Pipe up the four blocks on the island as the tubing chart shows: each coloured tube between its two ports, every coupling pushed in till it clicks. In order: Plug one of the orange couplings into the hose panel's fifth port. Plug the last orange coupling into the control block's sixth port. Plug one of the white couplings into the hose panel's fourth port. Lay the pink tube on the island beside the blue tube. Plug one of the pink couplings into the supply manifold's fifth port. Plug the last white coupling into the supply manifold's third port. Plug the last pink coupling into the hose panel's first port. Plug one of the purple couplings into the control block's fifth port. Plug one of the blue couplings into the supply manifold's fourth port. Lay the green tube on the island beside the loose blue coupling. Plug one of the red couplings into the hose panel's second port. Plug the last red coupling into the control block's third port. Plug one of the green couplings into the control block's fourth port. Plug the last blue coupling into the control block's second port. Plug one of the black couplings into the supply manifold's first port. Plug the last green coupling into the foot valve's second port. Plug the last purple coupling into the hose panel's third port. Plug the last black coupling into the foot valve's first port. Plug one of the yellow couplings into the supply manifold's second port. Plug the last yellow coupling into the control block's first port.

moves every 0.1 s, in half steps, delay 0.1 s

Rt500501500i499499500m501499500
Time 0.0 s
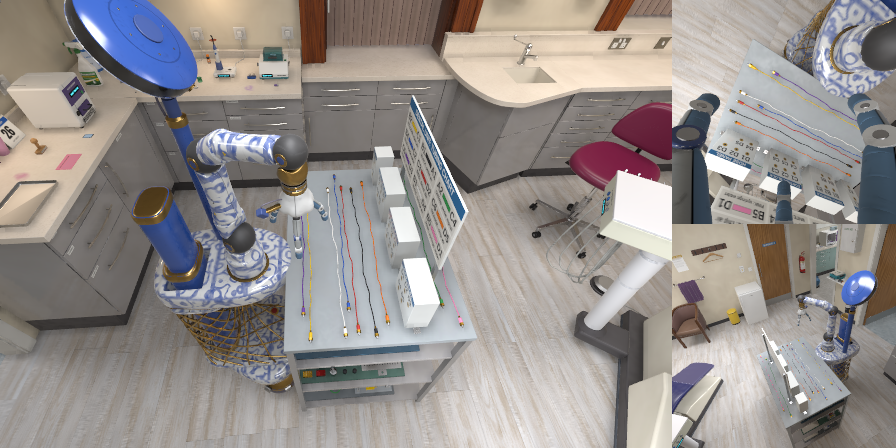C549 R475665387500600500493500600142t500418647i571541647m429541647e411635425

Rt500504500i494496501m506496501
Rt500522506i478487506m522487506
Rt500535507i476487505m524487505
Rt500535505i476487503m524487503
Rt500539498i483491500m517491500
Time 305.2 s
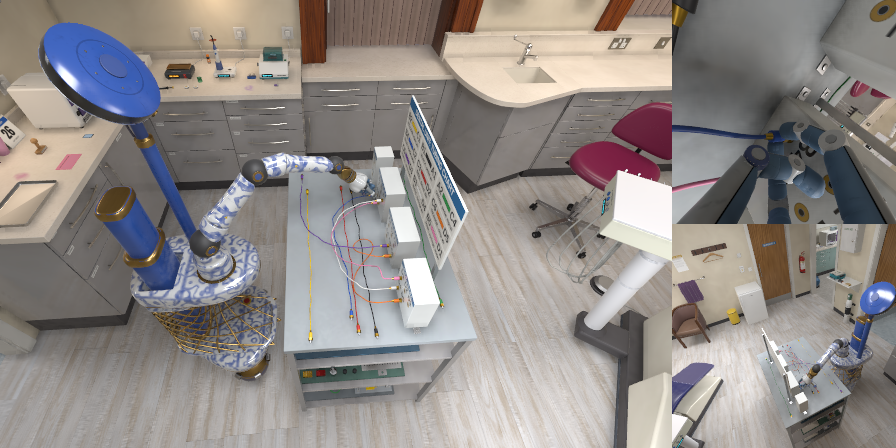C549 R543753515570571509570429509018t500528602i510497644m489496644e426694478

hold
hold
R506500499
hold
hold
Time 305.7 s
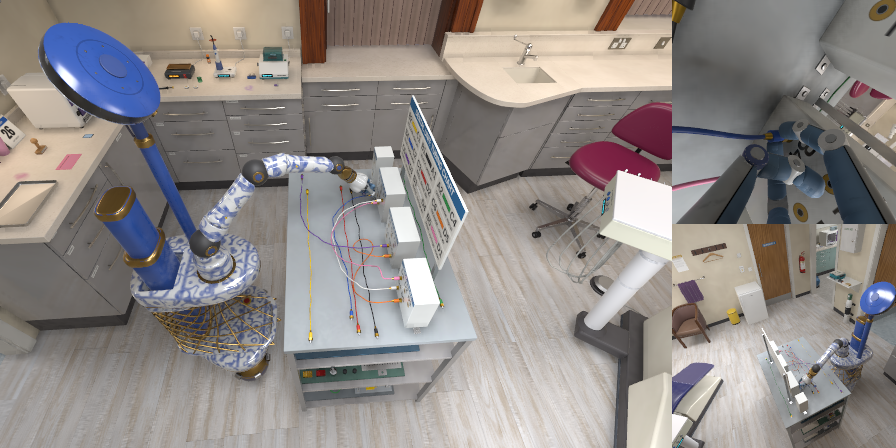C549 R543753515570571509570429509018t500528602i511497644m489495643e427694477

hold
R511498499
R515498499500498500500
R517498498
R519498497
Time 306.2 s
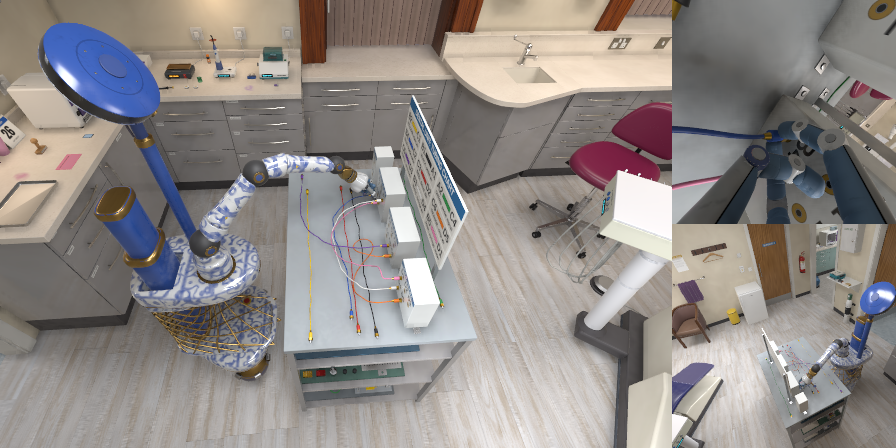C549 R544753515570571509570430509019t500528602i510495643m489493643e427694477

hold
hold
Rt500500501
hold
Ri486505495m515506494
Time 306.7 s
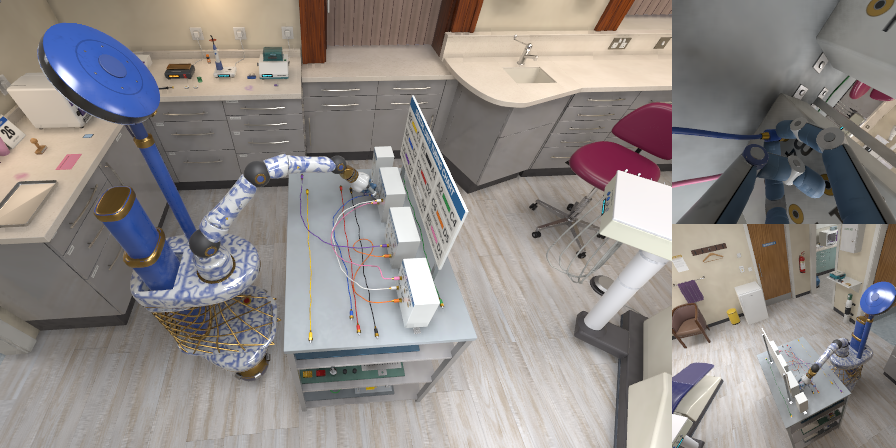C549 R545753515569571510571430509021t500528602i511493642m489491642e428695477

Rt500500499i477505488m522506489
hold
Ri477506489m522507490
hold
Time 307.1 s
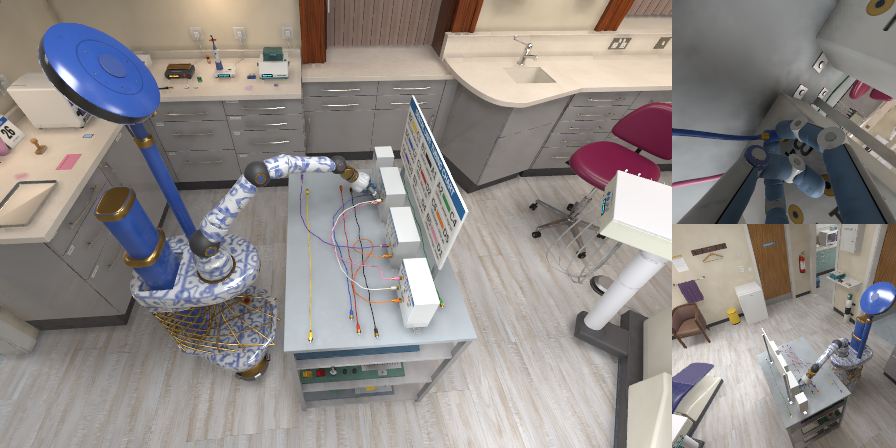C549 R545753515570571510571430509021t500528602i511493641m489491641e429695477

hold
Rt500500501
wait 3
R513502498499498498500
R516502497
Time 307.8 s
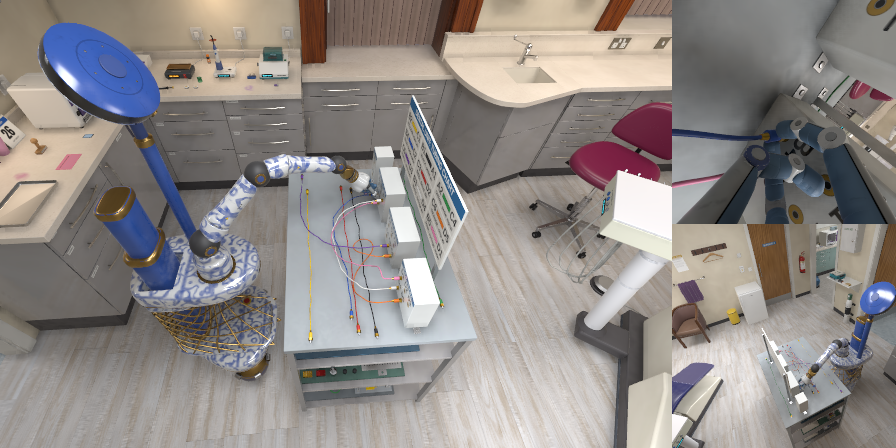C549 R545753515570571510571430510021t500528603i511493641m489491641e429695477

R516502497
R517502498501500497500
hold
R512500496
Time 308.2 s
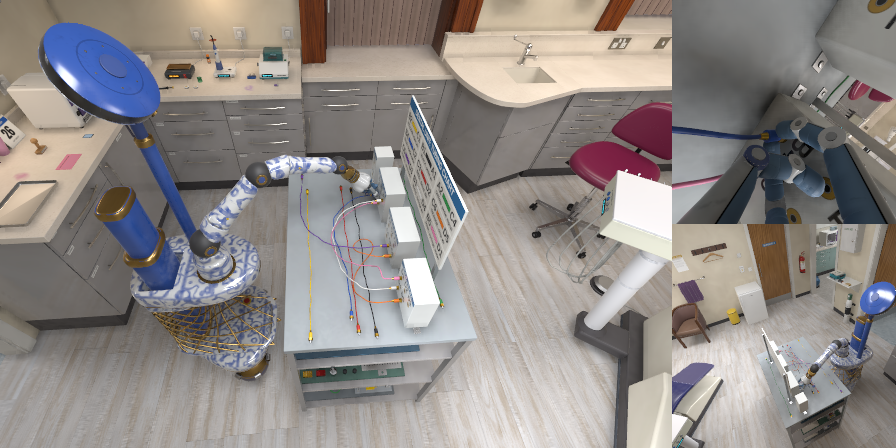C549 R546753515570571510570430510021t500528602i511493641m489491641e429696476

hold
hold
R499500498
R487502497
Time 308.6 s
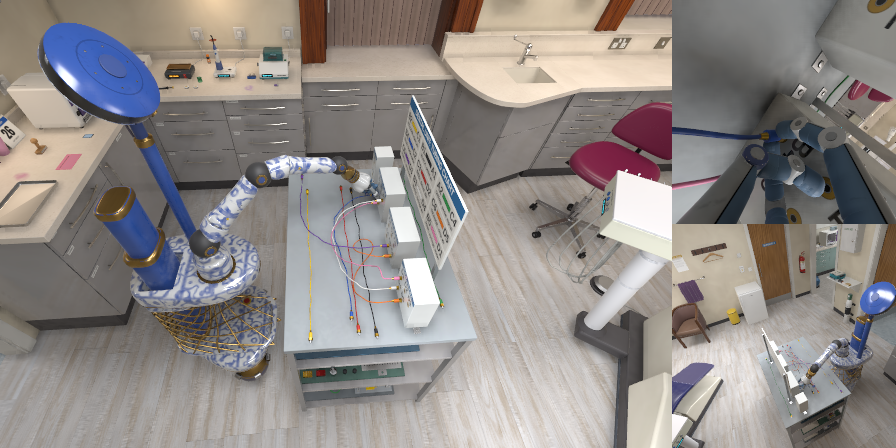C549 R546753515570571511570429510021t500528602i511493641m489491641e429696476

R480502496
R476500496
R480498496
hold
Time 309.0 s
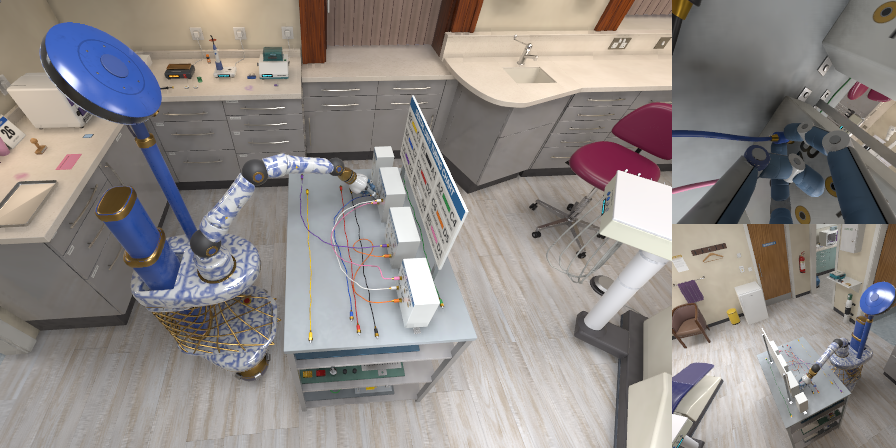C549 R543754515570570511570429510018t500528602i511503645m489501645e426693476

hold
hold
Ri508504500m490506500
Ri510505499m490506499
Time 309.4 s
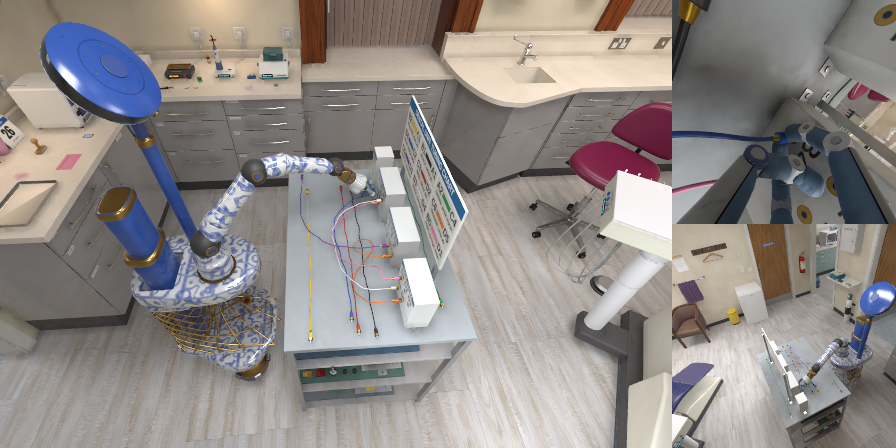C549 R542754515570571510570429510019t500528602i511505645m488502644e426692476

Ri510505498
Ri506503501m494504501
Ri499501502m501502502
Rt500500499i496500503m504501502
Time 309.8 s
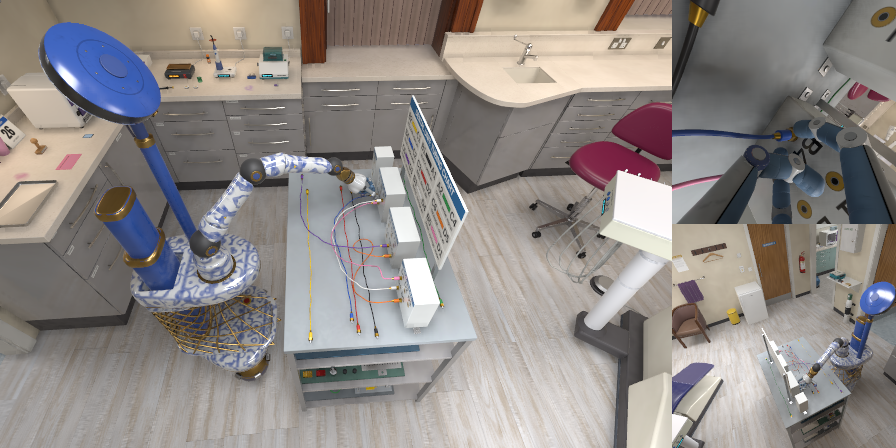C549 R541754514570570510570429510032t500528603i520509645m480508645e425692476

Ri495499502m505500502
Rt500500499
hold
Rt500500501i499500500m501500500
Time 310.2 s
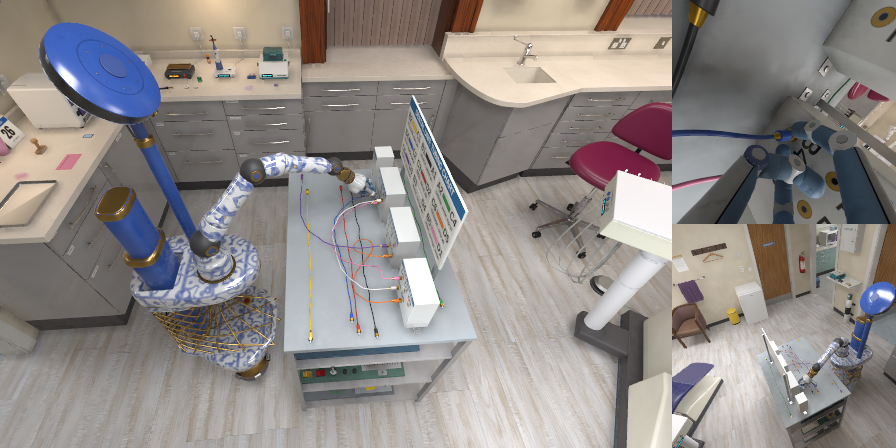C549 R542754514570570510570429510026t500528601i515508647m484508647e425692476

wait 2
R486478498
R469458491499498503500
R450452471498492505500
R439458448498488510500
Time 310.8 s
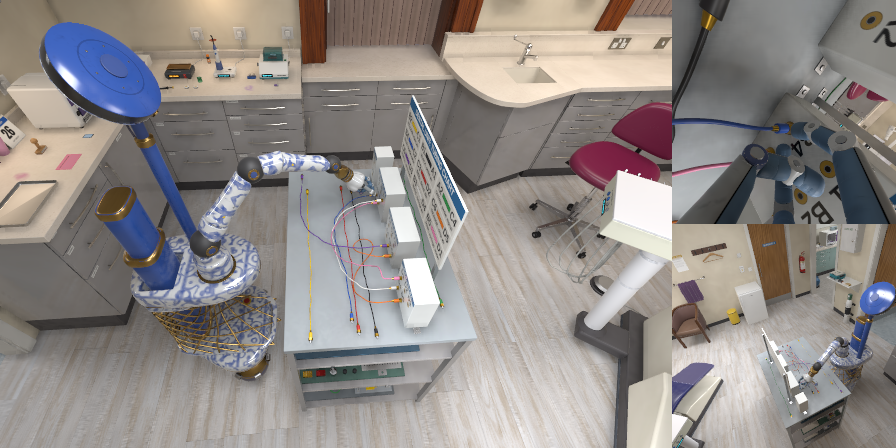C549 R538749514570571511570429511026t500528602i515509647m485508647e422688475

R432460433499486512500
R429462428497486513500
R428464426497486513500
R428462426497486513500
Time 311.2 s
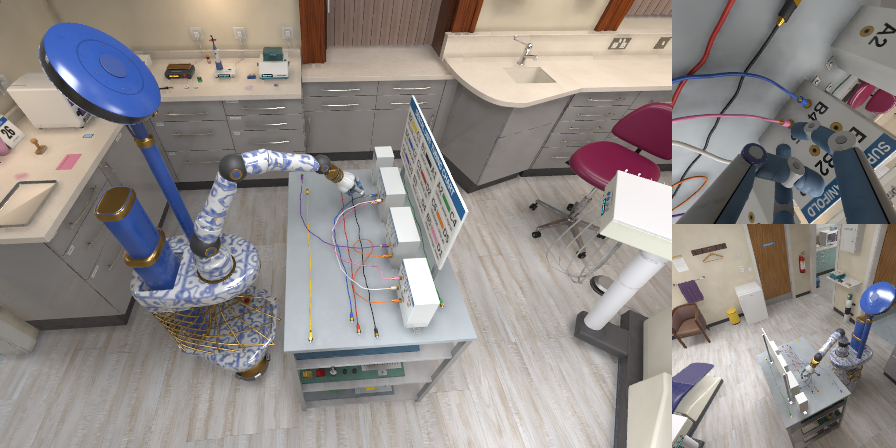C549 R524741501564575516573434518026t500528602i515509647m485508647e412675461

R429462428495486513500
R429464428495486513500
R429464428495486513500
R428464426495484513500
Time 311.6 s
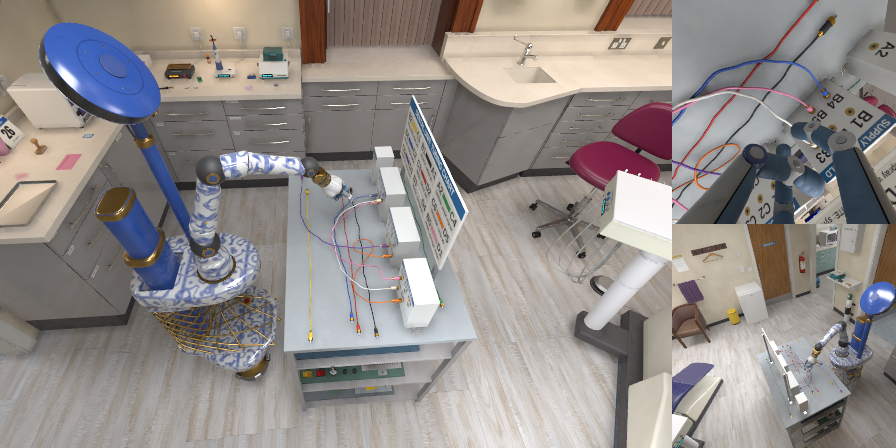C549 R509734486556580521575440528026t500528602i515509647m485508647e399667447

R428462426495484512500
R429464428495486512500
R429464428495486513500
R431464427494486514500
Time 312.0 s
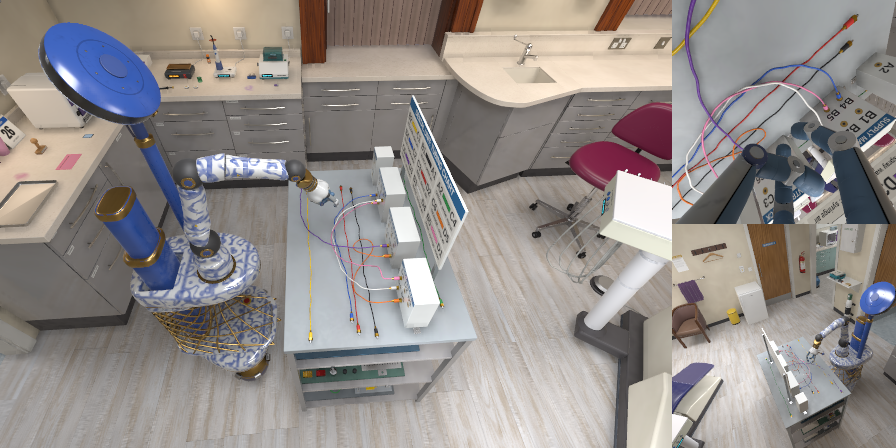C549 R494726471548584524575446538026t500528603i515509647m485508647e385664439

R428464426493486512500
R429464428495486512500
R430464430494488510500
R433466433495490509500e455504477
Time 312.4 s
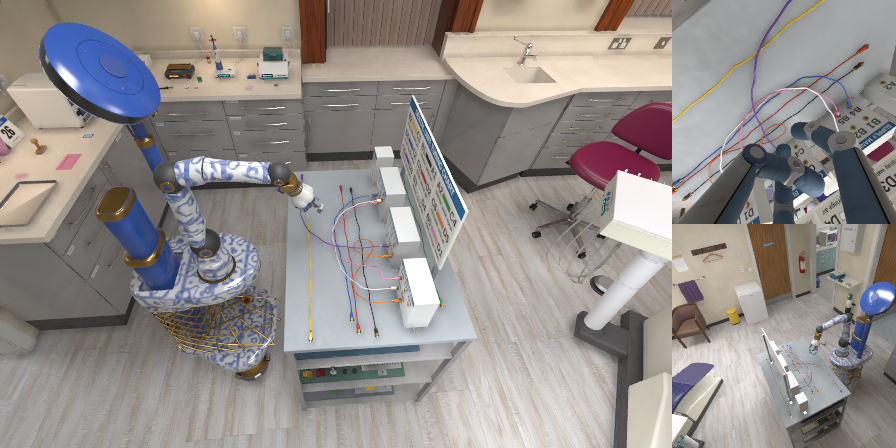C549 R478719456539589525575453547026t500528602i515509647m485508647e373663435

R444472445496494506500
R459480458
R478490478
R494496492
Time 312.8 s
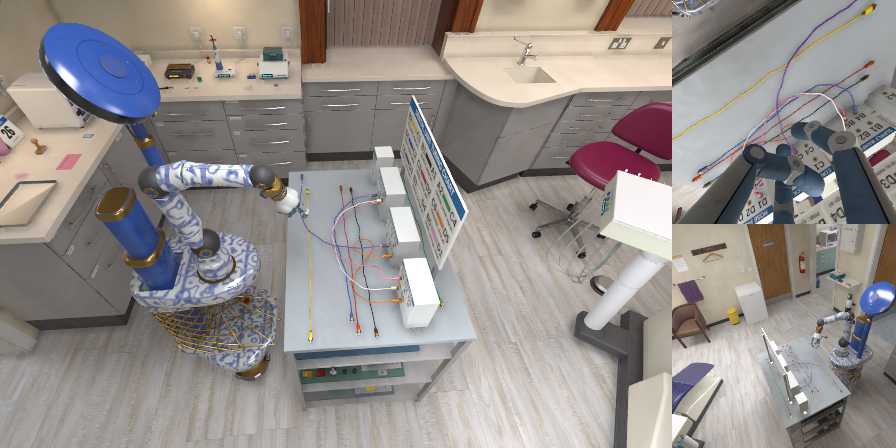C549 R466713444535590525574457552026t500528603i515509647m485508647e364664431

hold
hold
hold
B499498501
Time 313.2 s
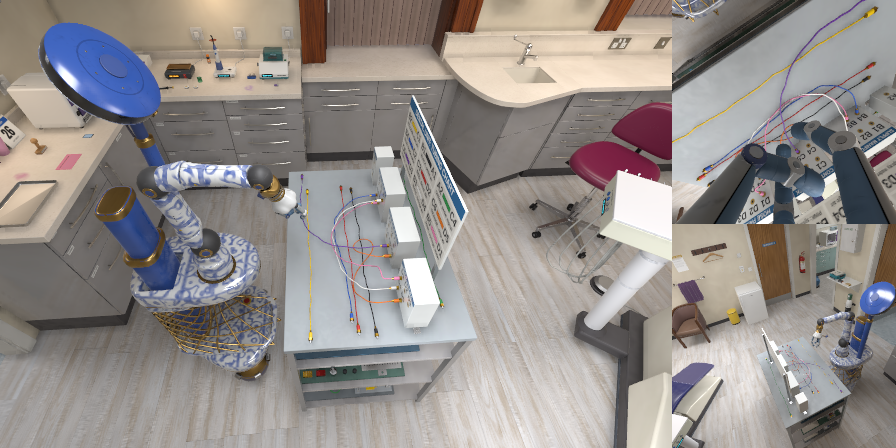C549 R466712443535591524574458552026t500528602i515509647m485508647e363664430

B498494504
B496489506
B494485509
B493481511
